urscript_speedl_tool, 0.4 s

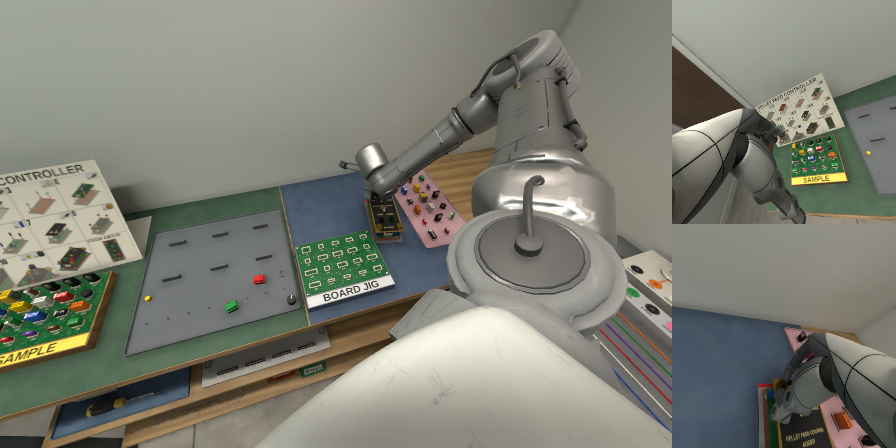R 127 585 663, -2 100 0, 45 1 89, 5, tips 17 36 122, 19 65 124, 7 49 67, -11 47 60. L -599 226 109, 0 100 0, 63 0 -77, 104, tips 9 10 133, 25 -112 135, 6 -113 135, -11 -113 131. Base. Head -39 48. Camera 644, 0 75 66, 100 0 0

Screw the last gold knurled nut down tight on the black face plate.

speedl(in_tool([-0.002, 0.000, 0.000, -0.01, 0.00, 1.91]), a=5) # right
rq_move(255) # right
set_thumb([0.000, 0.000, 0.000]) # right
set_index([0.000, 0.000, 0.000]) # right
set_middle([0.000, 0.000, 0.000]) # right
set_ring([0.000, 0.000, 0.000]) # right
speedl(in_tool([-0.002, 0.000, 0.001, 0.00, 0.00, 0.00]), a=5) # left
rq_move(0) # left
set_thumb([0.000, 0.000, 0.000]) # left
set_index([0.000, 0.000, 0.000]) # left
set_middle([0.000, 0.000, 0.000]) # left
set_ring([0.000, 0.000, 0.000]) # left
set_base([0.000, 0.000, 0.000])
set_head([0.00, 0.00])
